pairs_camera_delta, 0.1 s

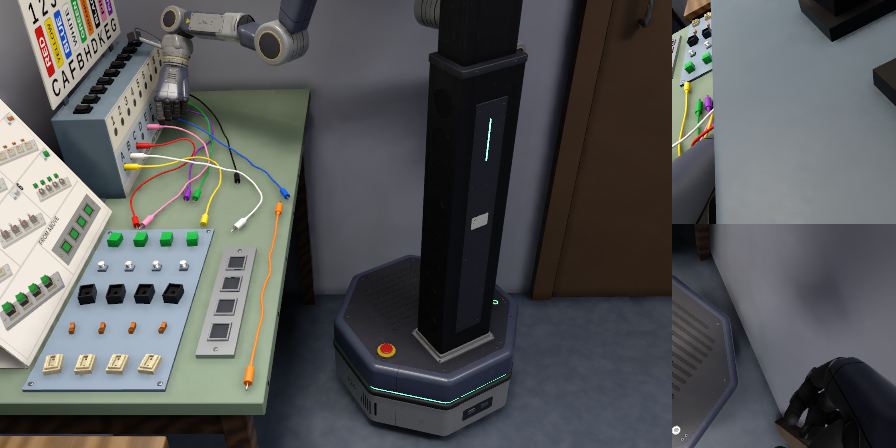R 419 -227 1723, 27 95 14, -39 -2 92, 9, tips 18 30 107, 17 65 108, 6 43 74, -10 40 66, -21 39 60. L -415 -247 1577, -17 76 62, -4 -64 77, 1, tips 17 -34 106, 18 -56 108, 6 -45 63, -10 -43 56, -22 -42 51. Base. Camera 1531, -4 -81 -58

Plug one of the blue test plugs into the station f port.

R: position x=+0 y=+0 z=+0 rotation rx=-0.1 ry=-0.1 rz=+0.1 grip=+1 thumb thumb_x=+0 thumb_y=-1 thumb_z=+0 index index_x=+0 index_y=+0 index_z=+0 middle middle_x=+0 middle_y=+0 middle_z=+0 ring ring_x=+0 ring_y=+0 ring_z=+0 little little_x=+0 little_y=+0 little_z=+0 | L: position x=-4 y=-1 z=+0 rotation rx=+0.0 ry=-0.7 rz=-0.3 grip=-1 thumb thumb_x=+2 thumb_y=-5 thumb_z=-2 index index_x=+2 index_y=+8 index_z=-5 middle middle_x=+0 middle_y=+0 middle_z=+0 ring ring_x=+0 ring_y=+0 ring_z=+0 little little_x=+0 little_y=+0 little_z=+0 | base forward=+0 left=+0 turn_left=+0.0
